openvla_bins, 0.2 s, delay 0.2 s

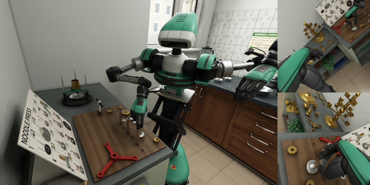R 12 166 742, -5 92 39, -25 37 -90, 14, tips 15 32 124, 24 61 125, 6 62 125, -10 40 64, -21 39 58. L 436 16 571, -5 92 39, 90 -12 42, 96, tips 15 12 123, 21 -106 124, 4 -106 125, -13 -107 122, -28 -104 102. Base. Camera 539, 5 -92 -39

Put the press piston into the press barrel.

129 106 119 128 128 128 1 128 128 128 128 128 128 128 128 128 128 128 127 128 128 127 128 128 128 128 128 128 255 128 128 128 128 128 128 128 128 128 128 128 128 128 128 128 128 128 128
